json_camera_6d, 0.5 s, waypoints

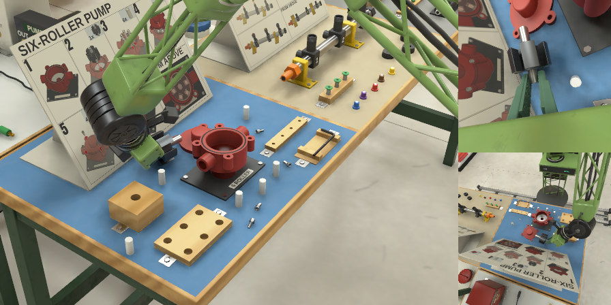R -161 10 1298, 13 32 94, 66 67 -32, 15. Camera 795, 1 -81 -59
{"arm": {"position": [-0.161, 0.010, 1.298], "rotation": [0.737, -0.663, 0.129, 0.663, 0.675, -0.324], "gripper": 0.015}}

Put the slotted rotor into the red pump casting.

{"arm": {"position": [-0.140, -0.032, 1.261], "rotation": [0.784, -0.499, 0.369, 0.618, 0.679, -0.395], "gripper": 0.007}}
